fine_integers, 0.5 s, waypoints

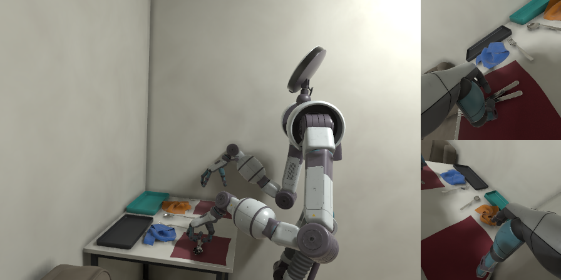R 506 -283 157, 0 0 -100, 92 39 0, 119, tips 21 -14 152, 30 130 154, 6 130 155. L 491 229 20, 0 0 -100, -99 -11 0, 9, tips 24 -37 133, 26 -79 136, 9 -54 92. Base. Camera 266 1489 704, 16 -98 -14, -98 -17 6
50636,-28321,15715,17383,26163,-5,11900,2126,-1355,15192,2995,12957,15361,573,13025,15452,49095,22893,1955,23398,-20937,-37,862,2443,-3734,13330,2604,-7885,13565,892,-5387,9188,0,0,0

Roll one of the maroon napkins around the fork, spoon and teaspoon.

50637,-28322,15716,17391,26151,-13,11900,2125,-1353,15192,2996,12954,15362,572,13023,15453,49091,22915,5761,23398,-20937,-37,814,2395,-3786,13328,2599,-7893,13559,892,-5393,9212,-9,-3,-2
